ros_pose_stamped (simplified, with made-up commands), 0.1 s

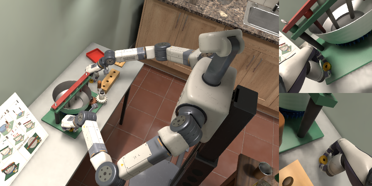R 695 -194 17, 0 0 -100, 90 44 0, 14, tips 15 26 124, 15 64 125, 7 45 63, -10 42 56, -22 42 51. L 597 189 35, 0 0 -100, -100 6 0, 12, tips 15 -28 124, 15 -66 125, 7 -45 63, -10 -43 56, -22 -42 51. Base. Camera 154 828 1227, 14 -66 -74, -91 -38 17
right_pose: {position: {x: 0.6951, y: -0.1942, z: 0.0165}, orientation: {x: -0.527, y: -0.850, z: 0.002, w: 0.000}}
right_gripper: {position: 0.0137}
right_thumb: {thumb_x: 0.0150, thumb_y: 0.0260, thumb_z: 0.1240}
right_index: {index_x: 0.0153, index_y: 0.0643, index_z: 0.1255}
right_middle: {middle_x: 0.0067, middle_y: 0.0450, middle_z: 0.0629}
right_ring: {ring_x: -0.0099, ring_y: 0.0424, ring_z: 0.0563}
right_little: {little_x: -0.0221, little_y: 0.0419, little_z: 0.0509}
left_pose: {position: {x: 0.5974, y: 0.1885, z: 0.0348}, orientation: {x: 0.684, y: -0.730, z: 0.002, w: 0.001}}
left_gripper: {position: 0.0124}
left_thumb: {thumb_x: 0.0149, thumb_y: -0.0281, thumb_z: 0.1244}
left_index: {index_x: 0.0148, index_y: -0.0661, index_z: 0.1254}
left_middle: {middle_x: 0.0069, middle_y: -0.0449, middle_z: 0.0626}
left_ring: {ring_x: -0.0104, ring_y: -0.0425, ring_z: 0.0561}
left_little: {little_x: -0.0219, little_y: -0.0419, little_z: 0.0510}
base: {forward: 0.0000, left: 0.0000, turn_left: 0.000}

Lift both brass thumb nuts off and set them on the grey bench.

right_pose: {position: {x: 0.6951, y: -0.1940, z: 0.0169}, orientation: {x: -0.527, y: -0.850, z: 0.002, w: 0.000}}
right_gripper: {position: 0.0167}
right_thumb: {thumb_x: 0.0150, thumb_y: 0.0229, thumb_z: 0.1240}
right_index: {index_x: 0.0153, index_y: 0.0674, index_z: 0.1255}
right_middle: {middle_x: 0.0067, middle_y: 0.0451, middle_z: 0.0629}
right_ring: {ring_x: -0.0100, ring_y: 0.0425, ring_z: 0.0561}
right_little: {little_x: -0.0218, little_y: 0.0420, little_z: 0.0508}
left_pose: {position: {x: 0.5974, y: 0.1886, z: 0.0352}, orientation: {x: 0.684, y: -0.730, z: 0.002, w: 0.001}}
left_gripper: {position: 0.0154}
left_thumb: {thumb_x: 0.0150, thumb_y: -0.0250, thumb_z: 0.1245}
left_index: {index_x: 0.0148, index_y: -0.0692, index_z: 0.1255}
left_middle: {middle_x: 0.0069, middle_y: -0.0448, middle_z: 0.0631}
left_ring: {ring_x: -0.0106, ring_y: -0.0427, ring_z: 0.0557}
left_little: {little_x: -0.0215, little_y: -0.0419, little_z: 0.0511}
base: {forward: 0.0000, left: 0.0001, turn_left: 0.000}
